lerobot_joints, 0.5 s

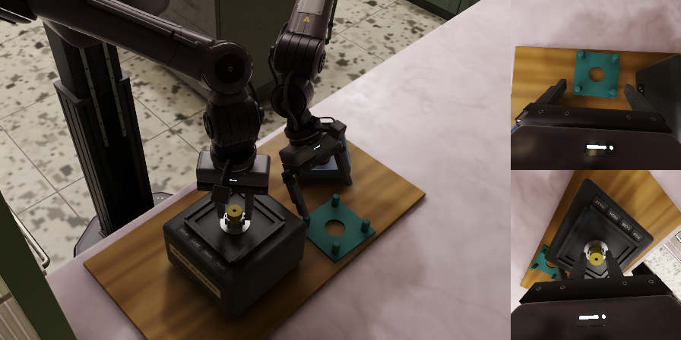R joints 117 11 -134 80 -56 32 -154, 566 -96 170, 0 0 -100, -74 -67 0, 35. L joints 91 29 -113 92 -51 -27 -34, 602 104 82, 52 -2 -85, -5 -100 0, 110. Torso joints 867. Base. Camera 1005 -466 904, -49 46 -74, 68 73 1
{"right_j1.pos": 116.6, "right_j2.pos": 10.6, "right_j3.pos": -133.6, "right_j4.pos": 79.8, "right_j5.pos": -56.2, "right_j6.pos": 31.7, "right_j7.pos": -153.7, "right_grip.pos": 32, "left_j1.pos": 90.9, "left_j2.pos": 29.0, "left_j3.pos": -112.8, "left_j4.pos": 92.4, "left_j5.pos": -50.8, "left_j6.pos": -27.4, "left_j7.pos": -33.8, "left_grip.pos": 100, "t1.pos": 866.7, "forward.pos": 0.0, "left.pos": 0.0, "turn_left.pos": 0.0}

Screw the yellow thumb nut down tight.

{"right_j1.pos": 116.4, "right_j2.pos": 10.4, "right_j3.pos": -133.6, "right_j4.pos": 79.3, "right_j5.pos": -56.4, "right_j6.pos": 32.0, "right_j7.pos": -153.7, "right_grip.pos": 0, "left_j1.pos": 90.8, "left_j2.pos": 29.0, "left_j3.pos": -112.8, "left_j4.pos": 92.3, "left_j5.pos": -50.8, "left_j6.pos": -27.4, "left_j7.pos": -33.8, "left_grip.pos": 100, "t1.pos": 866.7, "forward.pos": 0.1, "left.pos": 0.0, "turn_left.pos": 0.0}
